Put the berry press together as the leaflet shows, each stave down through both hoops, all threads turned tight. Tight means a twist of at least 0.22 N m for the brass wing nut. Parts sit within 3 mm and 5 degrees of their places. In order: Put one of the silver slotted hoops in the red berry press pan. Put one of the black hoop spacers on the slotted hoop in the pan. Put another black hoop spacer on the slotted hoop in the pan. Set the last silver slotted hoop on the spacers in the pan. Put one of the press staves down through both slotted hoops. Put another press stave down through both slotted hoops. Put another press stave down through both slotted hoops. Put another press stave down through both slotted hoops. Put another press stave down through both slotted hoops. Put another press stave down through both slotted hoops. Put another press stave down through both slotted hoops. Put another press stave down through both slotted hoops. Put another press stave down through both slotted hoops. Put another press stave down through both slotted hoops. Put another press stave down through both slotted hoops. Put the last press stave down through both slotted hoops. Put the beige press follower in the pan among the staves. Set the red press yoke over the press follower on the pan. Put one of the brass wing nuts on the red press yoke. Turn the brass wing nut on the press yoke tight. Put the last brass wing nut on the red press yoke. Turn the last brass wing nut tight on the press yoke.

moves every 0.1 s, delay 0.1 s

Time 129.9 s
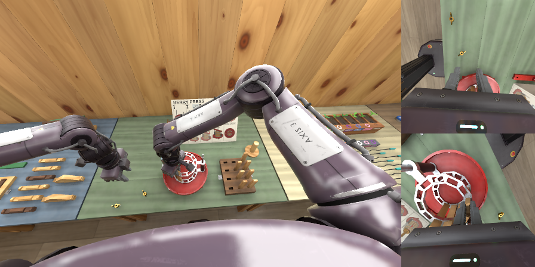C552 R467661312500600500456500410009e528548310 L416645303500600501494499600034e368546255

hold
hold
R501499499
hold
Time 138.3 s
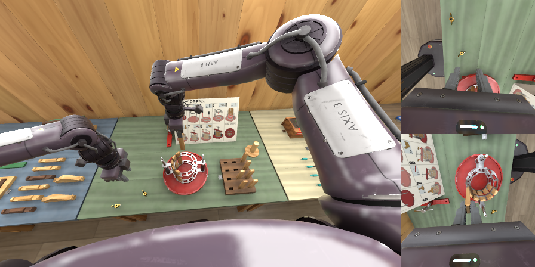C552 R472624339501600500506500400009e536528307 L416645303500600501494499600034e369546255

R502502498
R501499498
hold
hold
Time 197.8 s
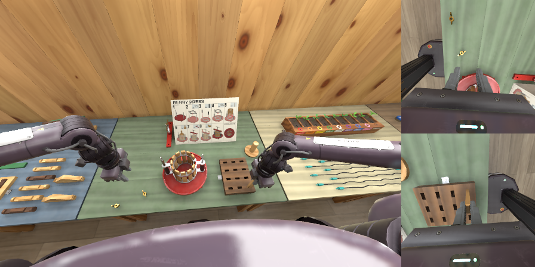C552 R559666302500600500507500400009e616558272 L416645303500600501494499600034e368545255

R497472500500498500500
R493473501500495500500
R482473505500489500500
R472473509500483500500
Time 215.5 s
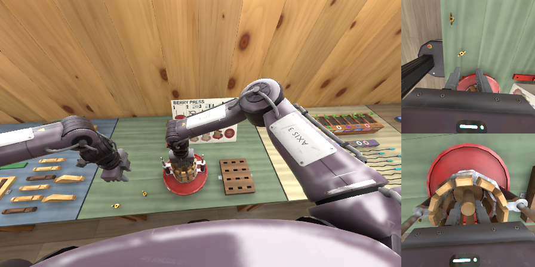C552 R473669325500600500600500507031e533556311 L416646303500600501494499600034e369545255

R501498499 L510500509501515497500e502506507
R502490499 L513501514502522495500
R502480500 L516501516502527494500
R504470500 L517500518503529493500
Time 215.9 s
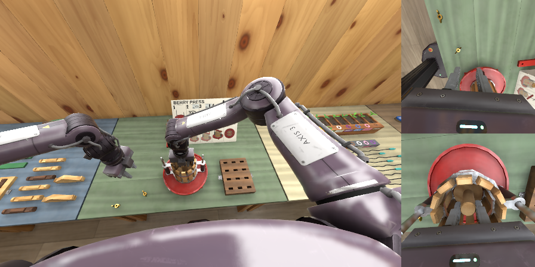C552 R474667325500600500600500507037e534555311 L420646308507600501519498598037e369547257

R507463499 L517501518504529493500
R513457500 L517501518505529493500
R520455500 L518501518506529494500
R531461501 L518501518507529494500e508497515
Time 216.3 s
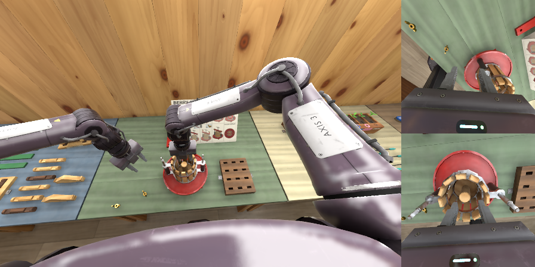C552 R477650325500600500600500507044e540545312 L427647316518598501559488580046e372547262

R540469502 L518500518507528493500e509497515
R547480503 L517500518508528493500e509499514
R549490504 L517501518509528493500
R543497503e533493493 L516501518510528494500
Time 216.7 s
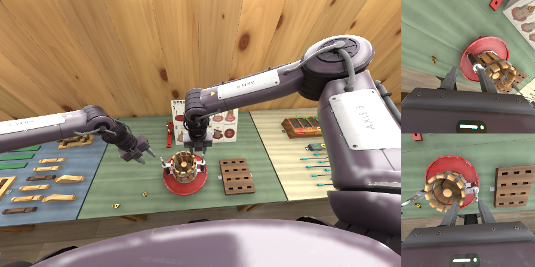C552 R495639326500600500600500507044e557535310 L434648324529596502585474546046e375546268

R536501502 L516501518511528494500e507508512
R533503501 L516501517511527494500e507509512
R534504502 L516500517512527493500
R541506503 L517500518513527493500
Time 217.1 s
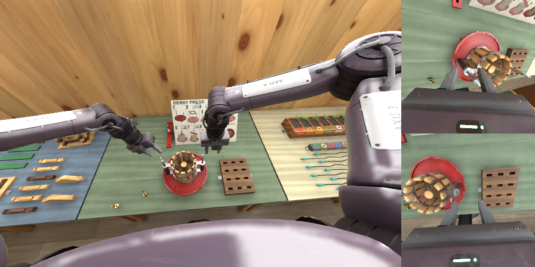C552 R512639328500600500600500507044e574533306 L442649334540591503591460497046e379549274

R548508503 L517501518513526494500
R550509503 L518500518514526494500
R547509503e533515485 L517500518515525494500
R537509502e528519487 L516501517516525494500
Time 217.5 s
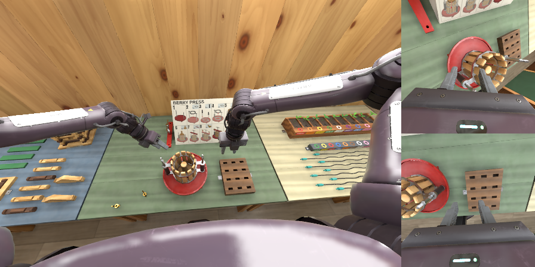C552 R530643329500600500600500507044e586535301 L449649341549587503580456458046e382550279

R525509501e517516492 L515501516516525494500
R512505500e507510497 L514501516517524494500
Re500505501 L513503515518523494500e511511511
R500499499 L511506513518523494500e512514510
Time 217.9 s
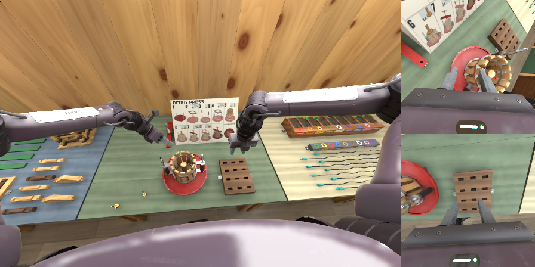C552 R539646330500600500600500507044e595541296 L455650349558581504554465423046e387551284

L510507512519523494500
L510508509519522494500
L508510507518520495500
L505510504515515496500
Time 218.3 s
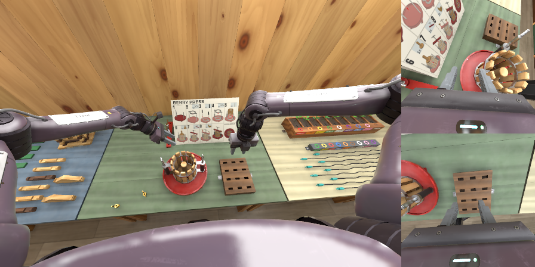C552 R540646330500600500600500507044e596541295 L460654354567574504521486403046e392556287

L502508501512511497500e504515503
L500504499507506498500e501512499
hold
hold
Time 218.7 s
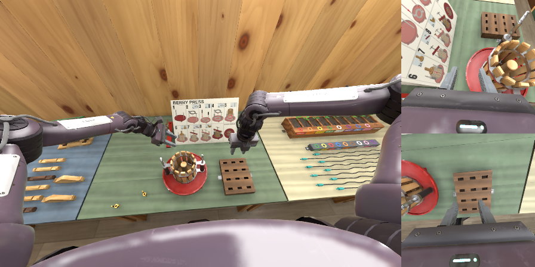C552 R540646330500600500600500507044e596541295 L461657355571571505506500400046e393561288

hold
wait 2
L501499499
hold
hold
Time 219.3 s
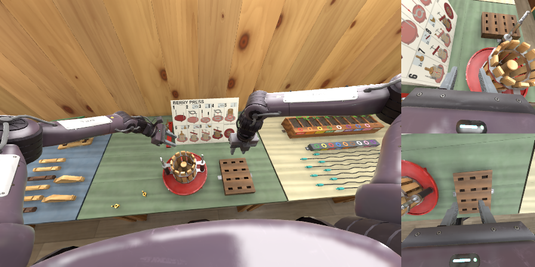C552 R540646330500600500600500507044e595541295 L461657355571571505507500400046e393561288

hold
B502501500
B508504500
B516508500
B524512500
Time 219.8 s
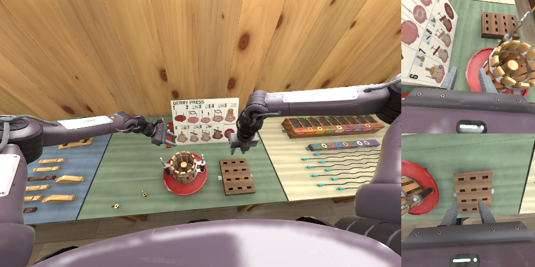C552 R539646330500600500600500507044e595541297 L461657355570571505507500400046e393561289

B531516500
B536518500
L498500500 B540520500
B542521500
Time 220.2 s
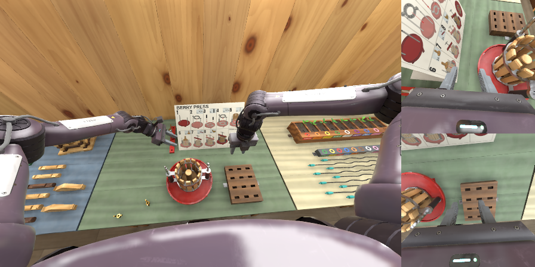C552 R539646330500600500600500507044e595541296 L461657356571571505507500400046e393561289

B543522499
B542521499
B539519500
B534517500
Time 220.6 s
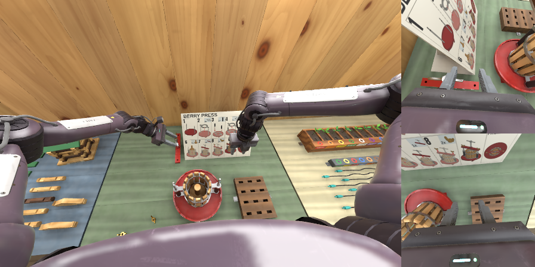C552 R540646330500600500600500507044e596541295 L461657355571571505507500400046e393561288

B528514500
B521510500
B513506500
R502499497
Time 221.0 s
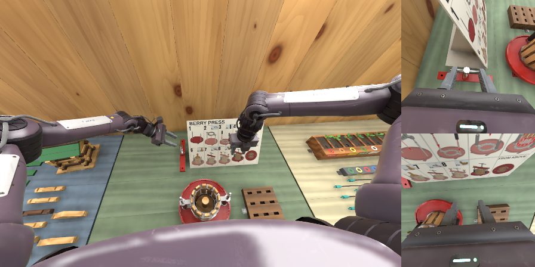C553 R540646329500600500600500507044e597541294 L461657354571571505507500400046e394561286

hold
hold
hold
hold
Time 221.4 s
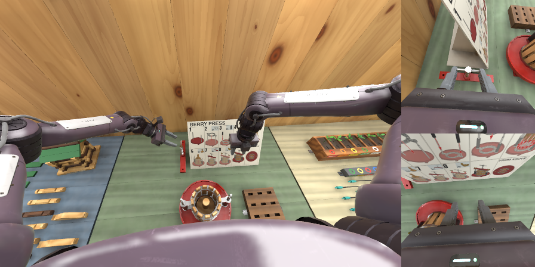C552 R539646329500600500600500507044e596541295 L461657355571571505507500400046e393561288

hold
hold
hold
hold
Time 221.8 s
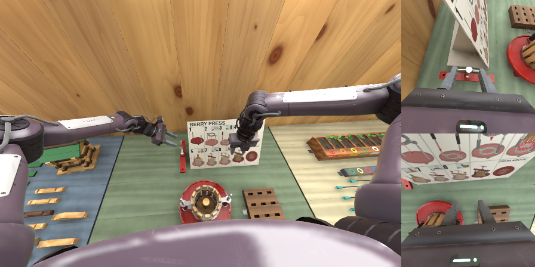C552 R540646330500600500600500507044e596541295 L461657355571571505507500400046e393561288

hold
L499513498
L498528497
L498539496
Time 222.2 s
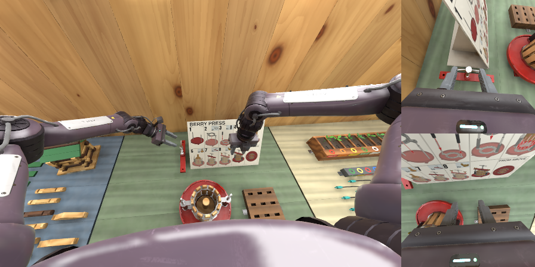C552 R539646330500600500600500507044e595541296 L461659355571571505507500400046e394563289

L497541497
L498535496
L499524497
L500512498
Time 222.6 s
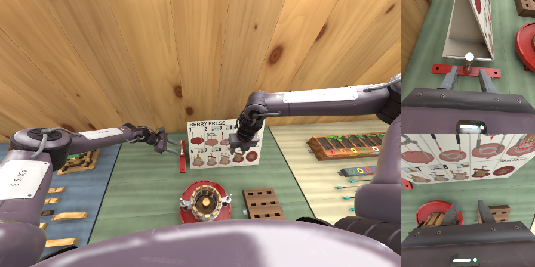C552 R539646330500600500600500507044e596541295 L460676354571571504507500400046e400574289

hold
hold
hold
hold
L505505500
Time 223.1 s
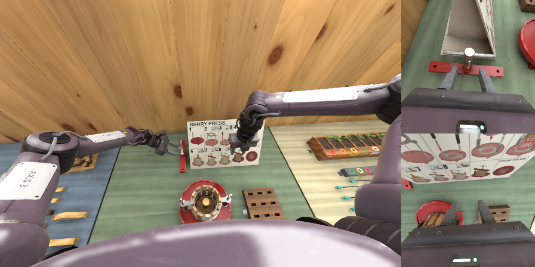C552 R539646330500600500600500507044e595541295 L460679354571571505507500400046e401576290

L510511501
L513514501
L513513500
L512512499
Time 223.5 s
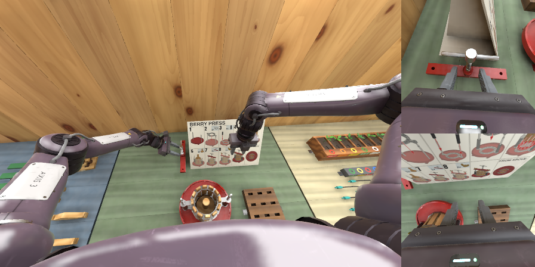C552 R539646330500600500600500507044e595541295 L463684355571571505507500400046e406580290

L510510499500499500460
L506506499500499500460
L502501499501500500460
hold
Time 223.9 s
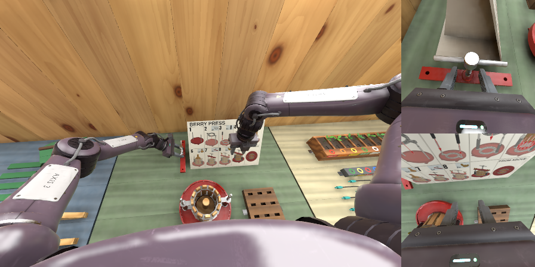C552 R539646330500600500600500507044e595541295 L468688355571571505507499400046e410585291

hold
L499499499500500500460
hold
hold
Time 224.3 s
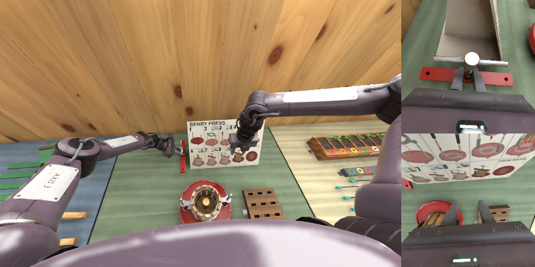C552 R539646330500600500600500507044e595541295 L468688355571571505507500400011e410585291

L500497499
L500487499
L500474498
L500458499
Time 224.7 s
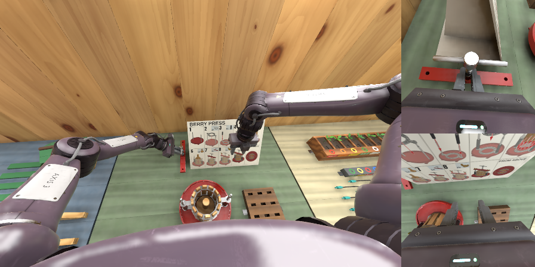C552 R539646330500600500600500507044e595541295 L468687354570571505507500400011e409583291

L499448497500499500500
L500443498500498499500
L501443497500497499500
L502443495500495499500
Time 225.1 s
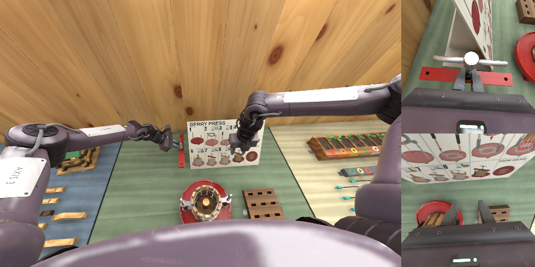C552 R540646329500600500600500507044e596541295 L468667354570571507509500400011e398568290

L502445494500491499500
L503453490500485499500
L505462485500478500500
L506468481500473499500
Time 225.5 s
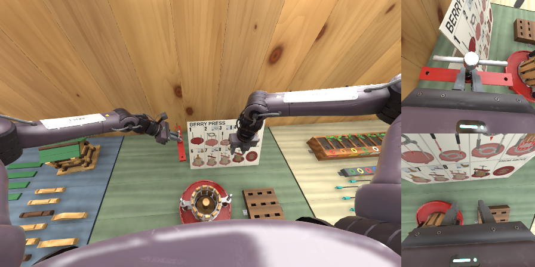C552 R539646329500600500600500507044e596541295 L468645352568571517524500403011e386556282

L506472480500472499500
L506474479500471499500
L506474479501470500500
L505475479500470500500e501492502
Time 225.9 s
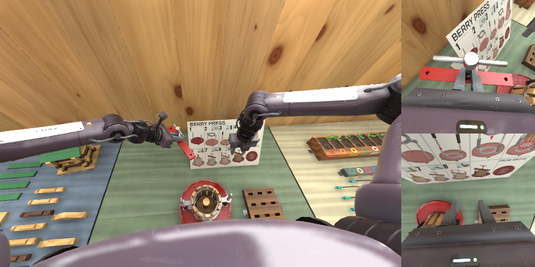C552 R540646330500600500600500507044e596541296 L471632343552571548567500426011e376553271

L505476479500471499500e509489513
L505479480500474500500e516493520
L504481482500476500500e524496527
L503482484500478500500
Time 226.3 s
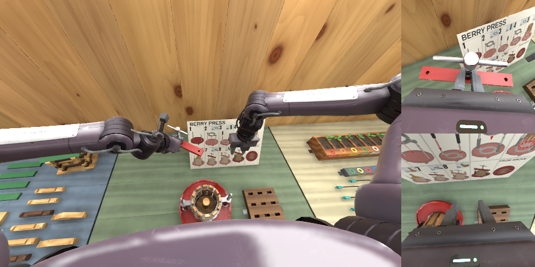C552 R540646330500600500600500507044e595541296 L472624335530571563590500457011e379550275

L502485484500479500500
L503484485501479500500e554484539
L503489486501481500500e561467532
L502495490500483501500e560453520
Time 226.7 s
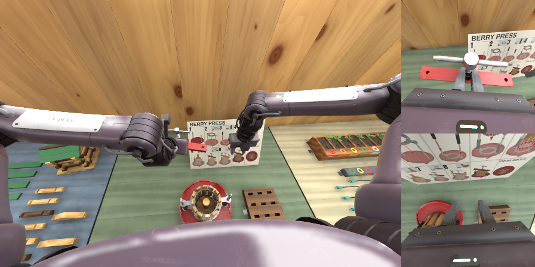C552 R540646330500600500600500507044e595541295 L473617329509571570599499488011e398546291

L498499494500488502500e545462508
L497499497501494501500e521482502
hold
hold
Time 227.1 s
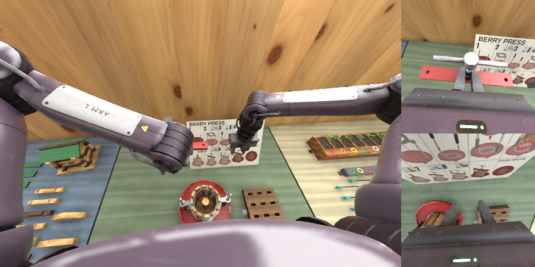C552 R539646330500600500600500507044e594541296 L473616327496571571600500506011e415531296

hold
hold
hold
L501498497
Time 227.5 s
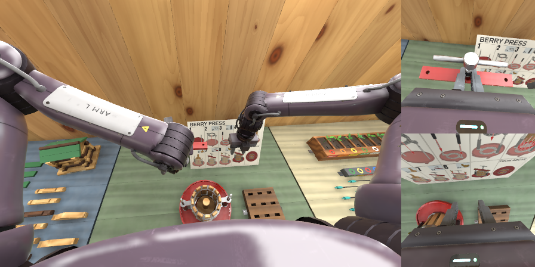C552 R540646330500600500600500507044e595541295 L473617327496571570600500506011e417531296

hold
hold
hold
B497499500
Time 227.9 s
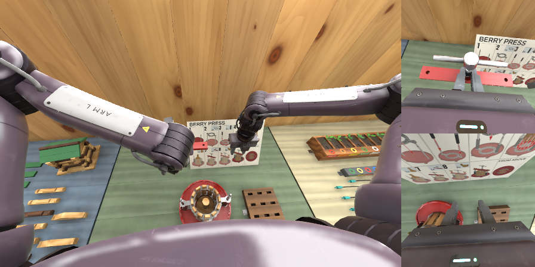C552 R539646330500600500600500507044e595541296 L473617326496571570600500506011e416531296

B488494500
B476488500
B464482500
B454477500
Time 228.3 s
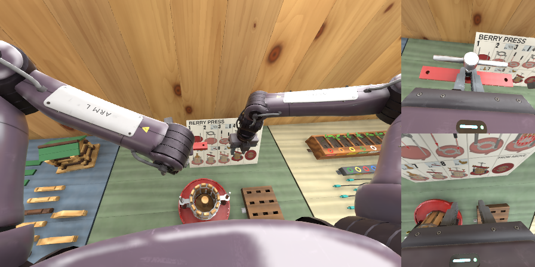C553 R540646328500600499600500507044e597541293 L474617325496571570600499506011e418531293

B448474500
B445473500
B447474500
B452476500
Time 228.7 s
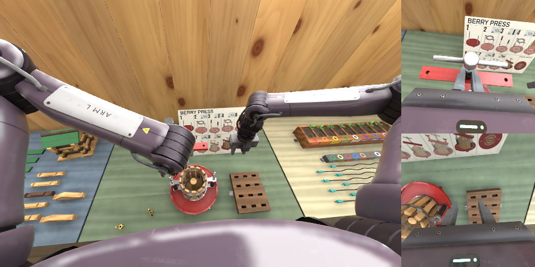C552 R539646330500600500600500507044e596541294 L473616326496571571600500506011e418531294

B460480500
B469485500
B481491500
hold
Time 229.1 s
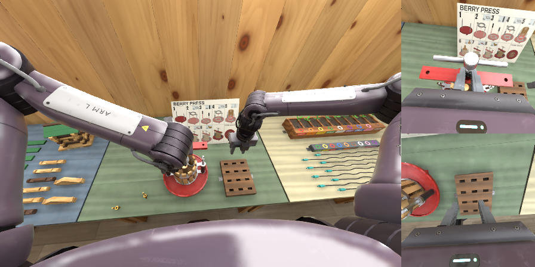C552 R539646331500600500600500507044e594541297 L473617327496571571600500506011e415531297

hold
hold
hold
hold
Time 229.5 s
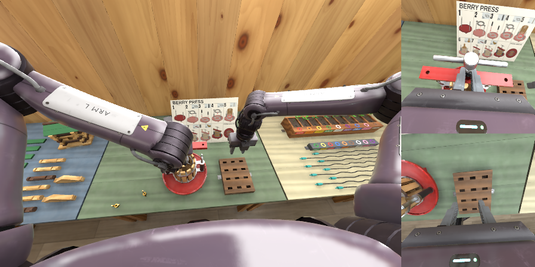C552 R539646330500600500600500507044e595541296 L473617327496571570600500506011e416531295

hold
hold
hold
hold
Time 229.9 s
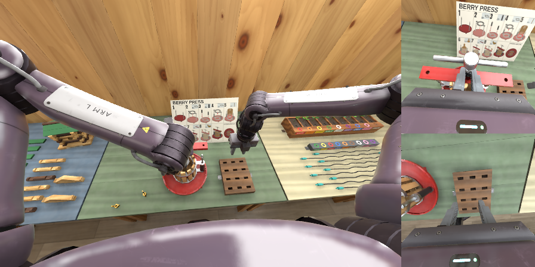C552 R539646330500600500600500507044e595541296 L473616326496571571600500506011e416531296

hold
L498508498e504499501
L497518496e510497502
L496524496e516495502
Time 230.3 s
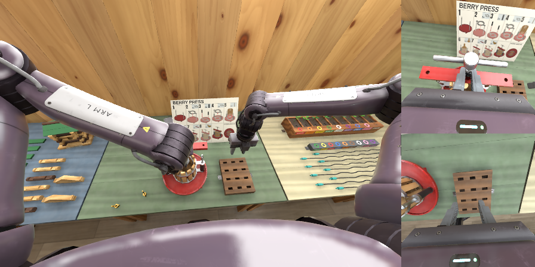C552 R539646330500600500600500507044e595541295 L473620326496571570600500506011e419530296

L497525497500499500500e520496503
L497521498e519496502
L498515498e512500502
L499507498e504502501
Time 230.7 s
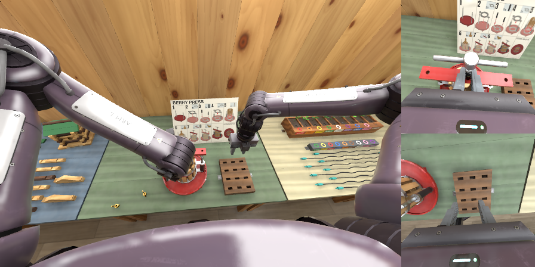C552 R539646330500600500600500507044e595541296 L472630326495571570600500507011e426529297

hold
hold
L499497498501500500500
hold
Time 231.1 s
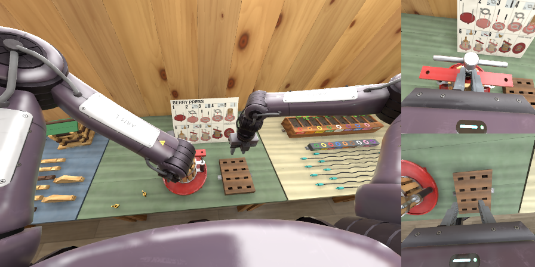C552 R539646330500600500600500507044e595541295 L472632326495571570600500507011e427529298

hold
L500499497
L500500497501499500500
L500501497501498500500
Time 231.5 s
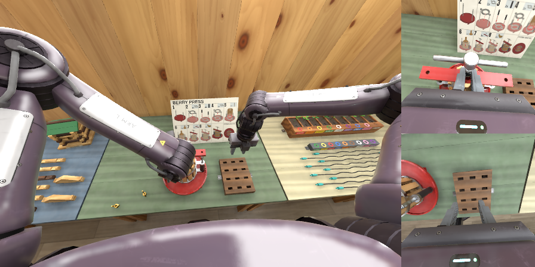C552 R539646330500600500600500507044e595541295 L472632326495571570600500507011e427530298

L500501497
hold
hold
hold
